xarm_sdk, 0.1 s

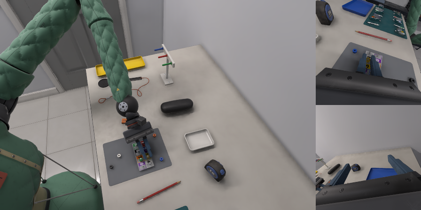R 753 -376 235, 82 56 -15, 55 -83 -11, 110. L 623 15 30, 26 -80 -53, -95 -31 0, 13. Camera 632 -258 710, 8 60 -80, 99 -14 -1
right.set_servo_cartesian([753.2, -376.4, 235.4, -144.7, -79.2, -1.6])
right.set_gripper_position(850)
left.set_servo_cartesian([623.0, 15.4, 30.2, 179.8, -57.8, -71.6])
left.set_gripper_position(99)

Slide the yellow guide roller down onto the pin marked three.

right.set_servo_cartesian([753.4, -376.3, 235.4, -144.9, -79.3, -1.3])
left.set_servo_cartesian([623.2, 15.3, 24.8, 180.1, -57.8, -71.8])
left.set_gripper_position(0)
